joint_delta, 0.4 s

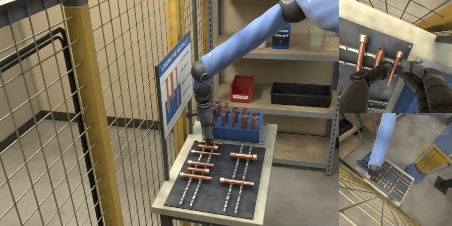R joints 97 26 -133 73 -58 13 -162, 904 -324 36, -2 -11 -99, 52 -85 9, 15, tips 0 -20 176, 15 23 178, -15 13 178. Torso joints 835. Base. Camera 139 1022 976, 52 -72 -46, -83 -55 -7

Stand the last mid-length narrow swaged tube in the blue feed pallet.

R493496500492505498499501t500500500i500500500m500500500
